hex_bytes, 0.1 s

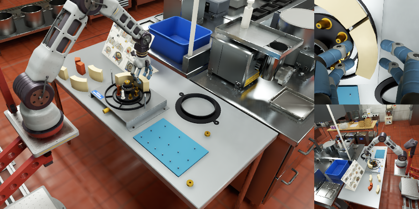R -60 892 1274, -1 100 1, 73 0 68, 46, tips 18 -31 147, 18 32 147, -18 31 147, -18 -31 146. Base. Camera 1012, 2 65 76, 100 -3 0

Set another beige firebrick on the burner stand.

87C79873D8008007D6A21800800800800800800800800800800800800800800800
